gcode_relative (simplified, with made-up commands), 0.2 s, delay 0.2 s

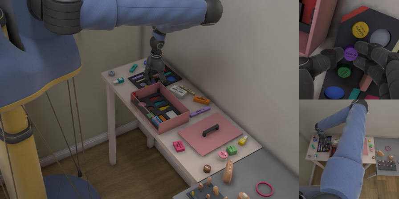R 672 -55 32, 0 0 -100, -19 98 0, 16, tips 0 -20 176, 15 19 177, -15 18 178. Camera -453 -1245 1325, 51 56 -65, 76 -65 4

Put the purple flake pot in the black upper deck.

G91 G1 X0.0 Y0.0 Z0.0 A0.0 B0.0 C0.0 S18.3
M100 (thumb) 0.0 -6.3 1.7
M100 (index) 0.0 5.2 1.2
M100 (middle) 0.0 5.7 1.5
